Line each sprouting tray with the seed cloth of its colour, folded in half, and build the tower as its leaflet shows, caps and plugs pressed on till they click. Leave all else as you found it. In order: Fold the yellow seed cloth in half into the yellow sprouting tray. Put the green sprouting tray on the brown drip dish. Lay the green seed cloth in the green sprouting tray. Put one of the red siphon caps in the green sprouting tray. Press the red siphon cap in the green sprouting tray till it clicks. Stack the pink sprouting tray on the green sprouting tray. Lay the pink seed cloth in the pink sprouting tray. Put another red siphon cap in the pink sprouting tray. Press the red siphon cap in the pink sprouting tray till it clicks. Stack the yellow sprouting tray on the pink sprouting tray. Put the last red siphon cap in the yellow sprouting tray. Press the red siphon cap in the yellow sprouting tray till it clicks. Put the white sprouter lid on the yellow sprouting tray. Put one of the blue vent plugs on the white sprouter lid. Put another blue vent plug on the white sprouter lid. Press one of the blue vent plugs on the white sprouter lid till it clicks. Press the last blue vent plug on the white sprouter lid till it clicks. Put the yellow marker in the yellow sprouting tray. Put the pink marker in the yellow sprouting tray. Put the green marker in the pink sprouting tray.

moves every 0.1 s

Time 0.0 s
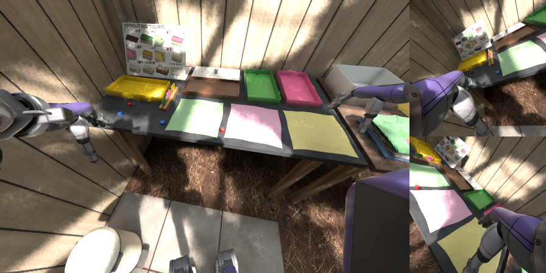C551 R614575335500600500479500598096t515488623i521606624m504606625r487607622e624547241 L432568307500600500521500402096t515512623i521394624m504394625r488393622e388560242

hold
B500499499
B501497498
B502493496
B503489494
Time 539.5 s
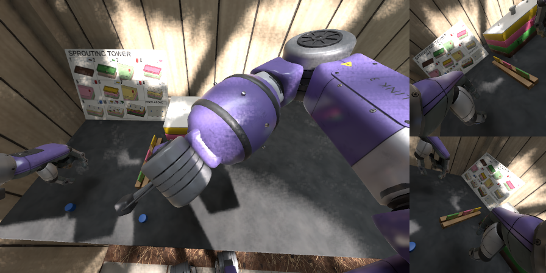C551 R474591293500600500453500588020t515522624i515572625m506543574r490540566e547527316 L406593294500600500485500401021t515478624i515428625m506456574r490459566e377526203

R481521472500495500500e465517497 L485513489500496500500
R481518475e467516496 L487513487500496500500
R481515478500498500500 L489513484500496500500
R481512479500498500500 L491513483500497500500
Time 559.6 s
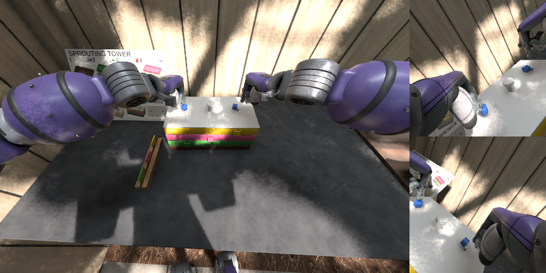C551 R533571352484594530480467592000t521544580i518548625m506543575r490540566e614535279 L480573352518594529474533409000t521456580i517453624m506456574r490460566e402544274

R522499503495488495500
R525500504494485494500
R526501504495484494500
R525501504495485494500
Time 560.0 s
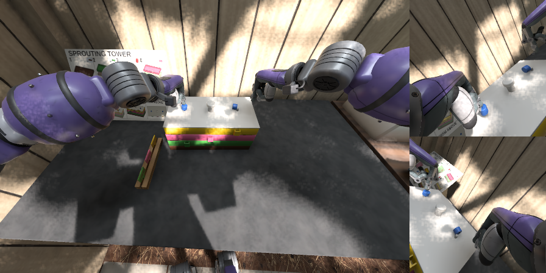C551 R544570353487597520458476588000t521544580i518548625m506543575r490540566e618531273 L480573352518594529474533409000t521456580i517453624m506456574r490460566e402544274

R524501503495485494500
R524501503495485495500
R525501504494485494500
R525501504494485494500
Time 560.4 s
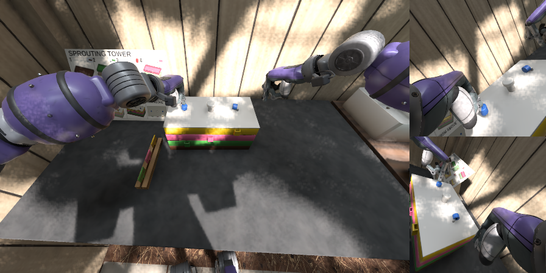C551 R554571354491599511441485580000t521544580i518548625m506543575r490540566e619530272 L480573352518594529474533409000t521456580i517453624m506456574r490460566e402544274

R524501503495484494500
R523501503495484494500
R522501503495485494500e495498510
R514501502497491496500
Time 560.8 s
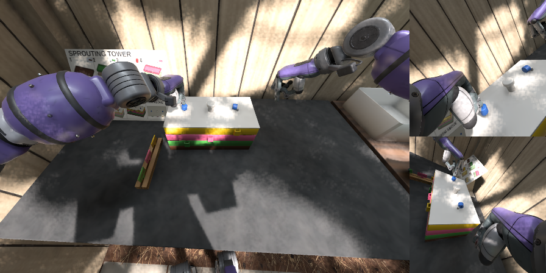C551 R564571355498600502423497564000t521544580i518548625m506543575r490540566e617530275 L480573352518594529474533409000t521456580i517453624m506456574r490460566e402544274

hold
hold
hold
Rt500500502i499503501
Rt499498518i497517504
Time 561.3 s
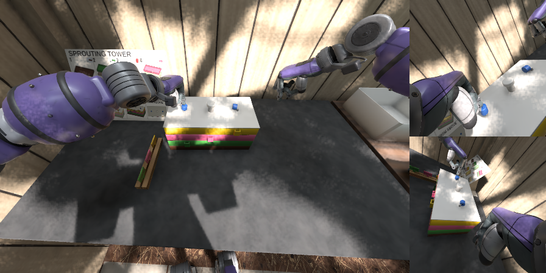C551 R567571355500600500420500560000t521544580i517548625m506543575r490540566e617530276 L480573352518594529474533409000t521456580i517453624m506456574r490460566e402544274

Rt497481538i497537503
Rt495458541i498549499
Rt495447526i500543496
Rt498463508
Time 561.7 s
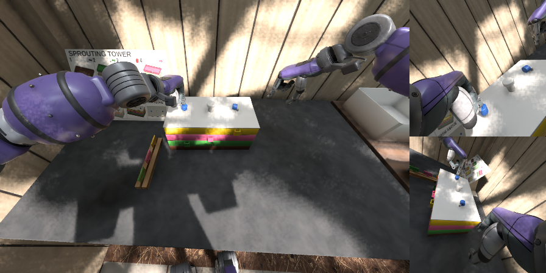C551 R567572355500600500420500560044t516509625i515593627m506543575r490540566e617530276 L480573352518594529474533409000t521456580i517453624m506456574r490460566e402544274

Rt499479498
hold
hold
L500501500
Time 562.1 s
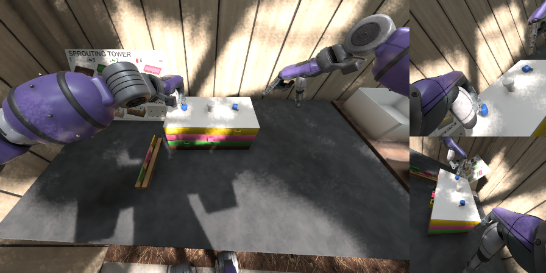C551 R567572355500600500420500560071t515488623i515605624m506543575r490540566e617530276 L480573352518594529474533409000t521456580i517453624m506456574r490460566e402544274

L500503500
L500503500
L500503500
hold
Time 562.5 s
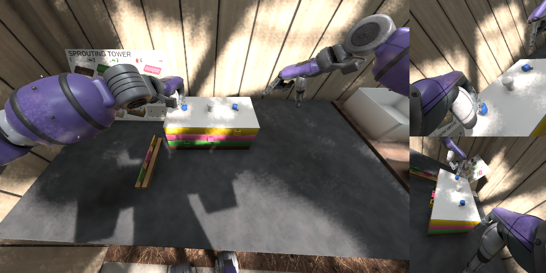C551 R567572355500600500420500560071t515488623i515605624m506543575r490540566e617530276 L480575352518594529474533409000t521456580i517453624m506456574r490460566e402544274

L500502500
hold
L500502500
L500502500
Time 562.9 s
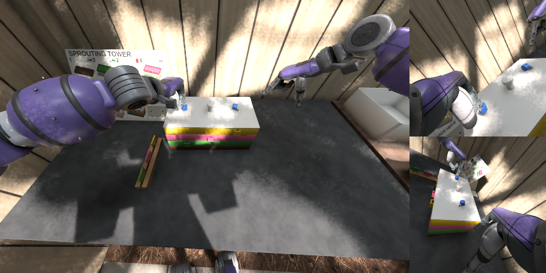C551 R567572355500600500420500560071t515488623i515605624m506543575r490540566e617530276 L480575352518594529474533409000t521456580i517453624m506456574r490460566e402545274

L500502499
L500502499
L500500500i500499500
hold
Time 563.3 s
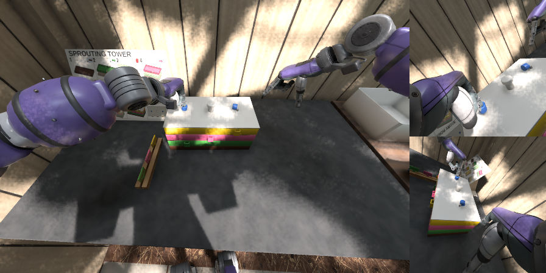C551 R567572355500600500420500560071t515488623i515605624m506543575r490540566e617530276 L480575352518594529474533409000t521456580i517453624m506456574r490460566e402545274

Li500498501
hold
hold
Li499497501
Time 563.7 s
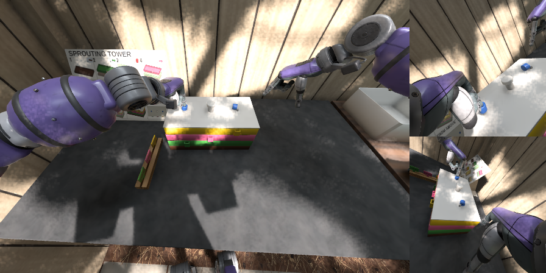C551 R567572355500600500420500560071t515488623i515605624m506543575r490540566e617530276 L480575352518594529474533409000t521456580i518452624m506456574r490460566e402545274

hold
hold
hold
Li500501500
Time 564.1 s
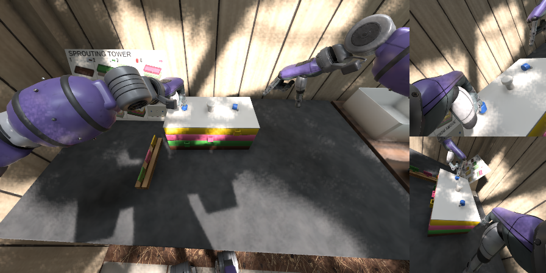C551 R567572355500600500420500560071t515488623i515605624m506543575r490540566e617530276 L480575352518594529474533409000t521456580i517450625m506456574r490460566e402545274

hold
L500501500
L500502500
L500502501i500501500
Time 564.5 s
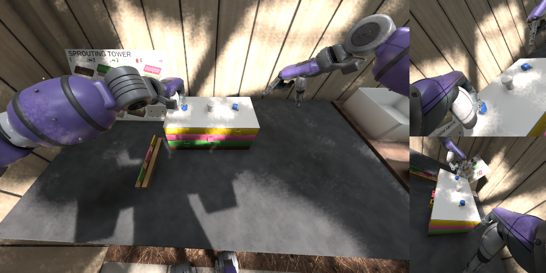C551 R567572355500600500420500560071t515488623i515605624m506543575r490540566e617530276 L480575352518594529474533409000t521456580i517451625m506456574r490460566e402545274

L499502501
L499503501
Li500501500
L499503500
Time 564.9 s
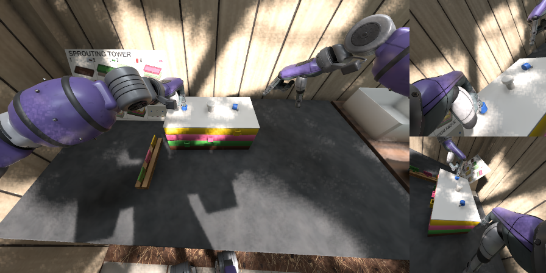C551 R567572355500600500420500560071t515488623i515605624m506543575r490540566e617530276 L480576352518594529474533409000t521456580i517452625m506456574r490460566e402545274

hold
hold
hold
L499503499
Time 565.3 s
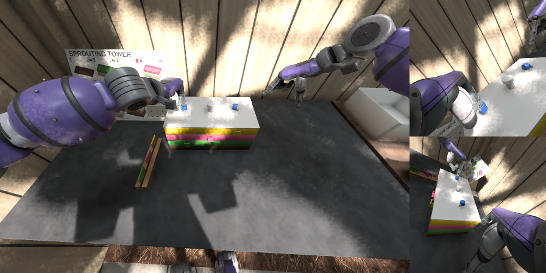C551 R567572355500600500420500560071t515488623i515605624m506543575r490540566e617530276 L480576352518594529474533409000t521456580i517451625m506456574r490460566e402545273

L499504499
L499505499
Li500502499
L499506499
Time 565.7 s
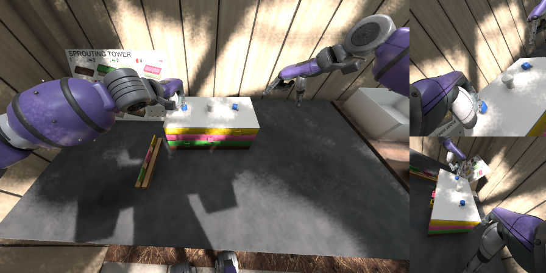C551 R567571355500600500420500560071t515488623i515605624m506543575r490540566e617530276 L480576352518594529474533410000t521456580i517450625m506456574r490460566e402545273

Li500503499
hold
Li501505498
Li501504499
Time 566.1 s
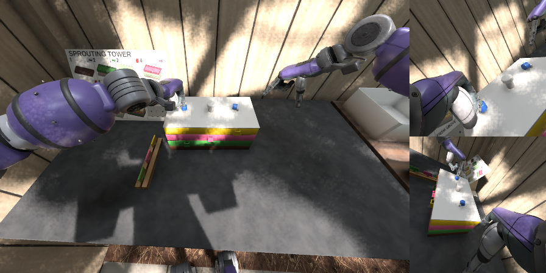C551 R567572355500600500420500560071t515488623i515605624m506543575r490540566e617530276 L479576352519594529474534410000t521456580i517450625m506456574r490460566e402546273

Li501505498
L500506500i500503499
Li500505498
L500508500i500503499
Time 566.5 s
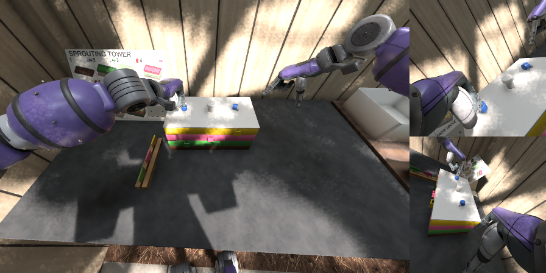C551 R567572355500600500420500560071t515488623i515605624m506543575r490540566e617530276 L479576352519594530474534410000t521456580i517451625m506456574r490460566e402546273

L500510500i500504499
L499511500
L499510499i501506498
L500511499
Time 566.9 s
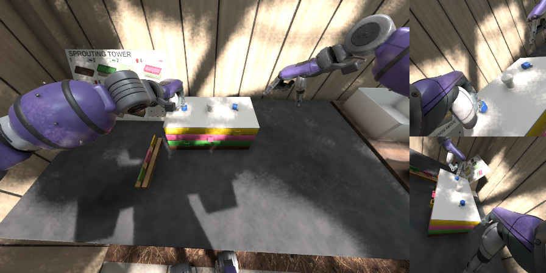C551 R567571355500600500420500560071t515488623i515605624m506543575r490540566e617530276 L479577352519594530474534410000t521456580i517452625m506456574r490460566e402546273

hold
L500512499
Li501505498
L499512499
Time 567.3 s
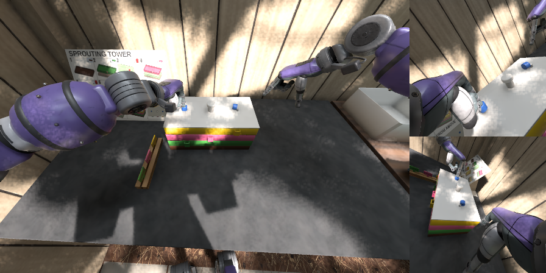C551 R567571355500600500420500560071t515488623i515605624m506543575r490540566e617530276 L480577352519593530474535410000t521456580i517451625m506456574r490460566e402547273

hold
L500510500i501505498
hold
hold
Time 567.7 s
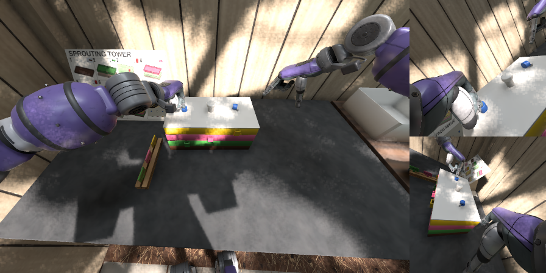C551 R567571355500600500420500560071t515488623i515605624m506543575r490540566e617530276 L479578352519594530474534410000t521456580i518454624m506456574r490460566e402547273

R496499501500504500500t500505501i500495501 L500499499
R492498501500508500500t500510501i500490501 L500490499
R490497500500510500500t500512501i500488501 L500484499i500504499
R490496500500510500500t500513500i500491499 L500484500i500499500
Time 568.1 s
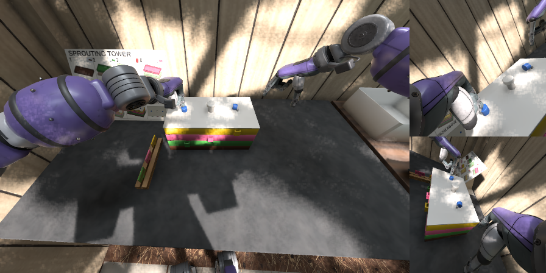C551 R564571355500600500426500568057t515497624i515594626m506543575r490540566e617530275 L479574352518594529474533409000t521457580i518457623m506456574r490460566e402545273

R490497500500510500500t500512500i500490499 L500487500
R490497501500510500500t500513500i500488500 L499488500i499494502
R488498501501511497500t500514500i500487500 L496492500i499498501
R485499500501512494500t500512500i500487500 L492497500
